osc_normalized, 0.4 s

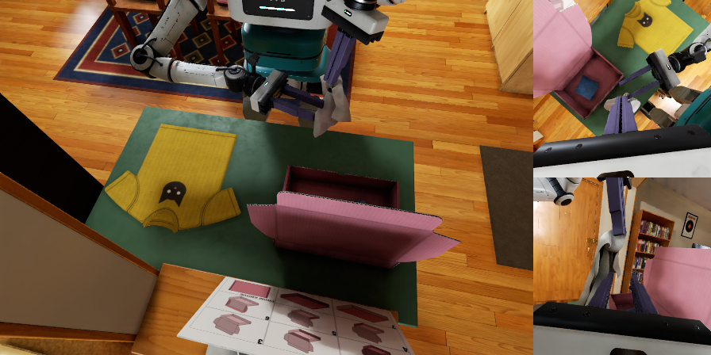R 405 153 270, 34 94 5, 94 -34 0, 40. L 392 181 376, 19 -17 -97, -64 -77 1, 2. Base. Camera 968 180 903, -46 -15 -87, -22 97 -5

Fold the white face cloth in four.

[0.000, 0.000, 0.000, 0.000, 0.000, 0.000, 0.38, 0.000, 0.000, 0.000, 0.000, 0.000, 0.000, 1.00, 0.000, 0.000, 0.000]
